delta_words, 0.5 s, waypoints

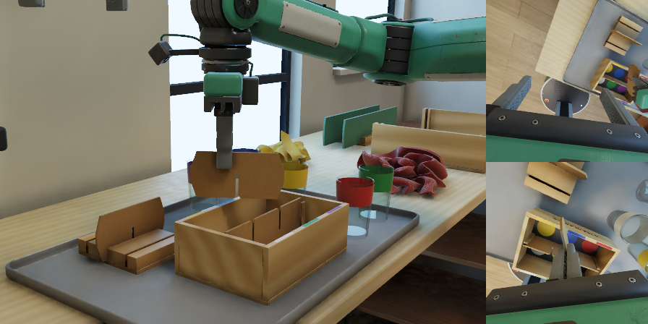R -23 180 768, 0 100 1, 4 -1 100, 2. L -151 -25 542, 0 100 0, 38 0 92, 110. Base. Camera 331, 0 23 97, 100 -1 0

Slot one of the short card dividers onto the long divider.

R right 64 down 6 away 18 cw 34 close 2 L right 0 tipaway 0 B500500500
